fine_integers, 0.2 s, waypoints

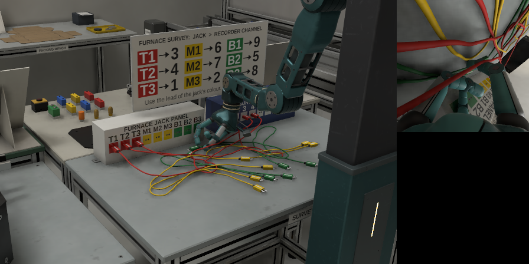R 458 79 6, 0 70 -71, 1 71 70, 34, tips 0 30 107, 15 8 150, -25 14 148. Base. Camera -835 1017 730, 75 -53 -39, -57 -82 3
45812,7880,648,-81,-29007,-11952,3393,0,2994,10664,1468,848,14968,-2503,1445,14838,0,0,0

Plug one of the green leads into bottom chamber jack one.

46721,7877,2035,-74,-29107,-11842,3558,0,2981,10593,1568,948,15068,-2703,1545,14538,0,0,0
